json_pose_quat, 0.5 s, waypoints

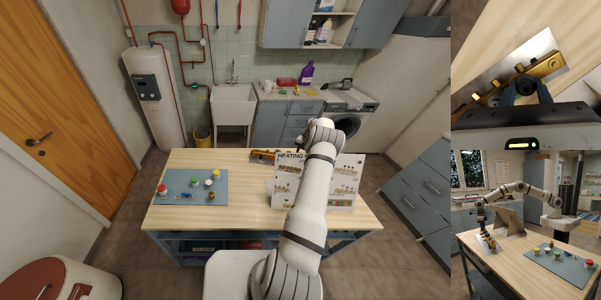R 698 -330 87, 0 0 -100, -67 -74 0, 38. Base. Head 0 42. Camera 7 150 753, 74 0 -67, 0 -100 0
{"arm": {"position": [0.698, -0.330, 0.087], "rotation": [0.000, 0.933, -0.359, 0.002], "gripper": 0.038}, "base": [0.000, 0.000, 0.000], "head": [0.001, 0.734]}

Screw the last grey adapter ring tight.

{"arm": {"rotation": [0.000, 0.597, -0.802, 0.003], "gripper": 0.000}, "base": [0.001, 0.000, 0.000]}
